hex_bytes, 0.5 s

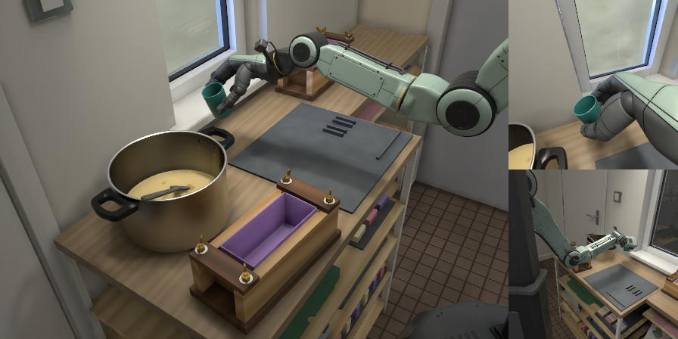R -112 538 1008, -66 71 -23, -40 -8 91, 44, tips 20 21 149, 31 84 150, 8 84 150, -13 52 68. Base. Camera 703, -3 60 80, 100 4 0

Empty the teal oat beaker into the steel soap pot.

5EC89A91A5509D1A9BBFB800800800800800800800800800800800800800800800
